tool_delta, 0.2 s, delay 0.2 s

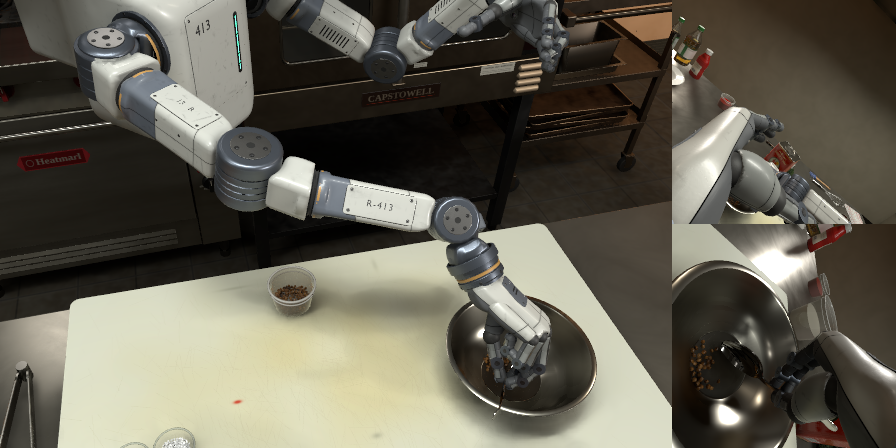R 232 706 465, -11 89 -44, 93 -7 -35, 0, tips 15 40 124, 23 52 125, 6 52 125, -11 43 56, -22 42 51. L 231 393 784, -58 13 -81, -80 11 59, 96, tips 15 12 123, 21 -106 124, 4 -106 125, -13 -107 122, -28 -104 102. Camera 785, 1 69 73, 100 -1 0

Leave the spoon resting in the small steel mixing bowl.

R504499508t500517493i499492497m500493496r500500500l501500501 L500500500
